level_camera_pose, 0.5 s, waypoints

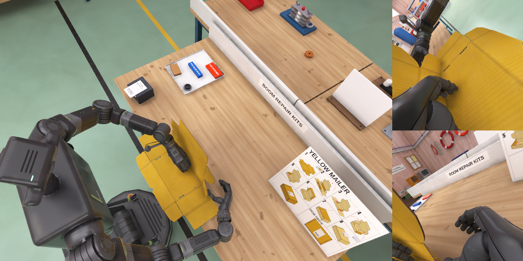R 110 1208 319, -56 37 74, 79 -1 61, 61, tips 15 9 124, 21 85 126, 4 85 125, -13 85 122, -27 88 110. L -76 1245 460, 15 99 8, -55 2 84, 96, tips 15 10 124, 21 -102 126, 4 -102 125, -12 -102 122, -28 -100 105. Base. Camera 2060, 1 89 46, 100 -1 0
R528802330444537574579499561061t500500500i500500500m500500500r500500500l500500500 L481811365515599508445502584096t500500500i500500500m500500500r500500500l500500500 B500500500

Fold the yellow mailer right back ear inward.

R519802332444537574579500561063t501498500 L480815365514599507445502584081t500488503m500499500l500499499
